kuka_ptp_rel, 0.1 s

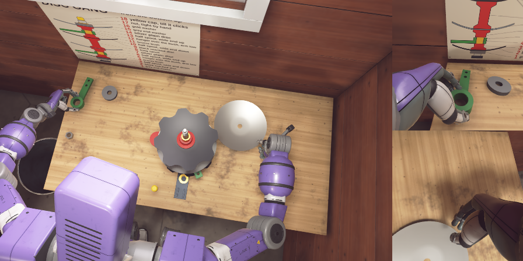R joints 62 51 -27 71 58 -88 136, 538 -420 78, 45 46 -77, -54 -54 -64, 14, tips 15 33 124, 24 61 125, 6 62 125, -10 40 66. L joints 73 55 -71 54 135 -20 -19, 605 393 38, 19 -53 -83, -95 -31 -2, 45, tips 16 -14 125, 24 -74 125, 5 -73 125, -10 -41 59. Torso joints 392. Base. Camera 219 -202 1349, 25 4 -97, 17 -99 0

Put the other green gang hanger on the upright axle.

R: PTP_REL {A1 0.03, A2 -0.02, A3 -0.01, A4 -0.07, A5 -0.01, A6 0.01, A7 -0.04}
R: GRIP(14.1)
L: PTP_REL {A1 4.62, A2 3.13, A3 -5.20, A4 5.19, A5 -3.15, A6 0.85, A7 5.99}
L: GRIP(30.0)
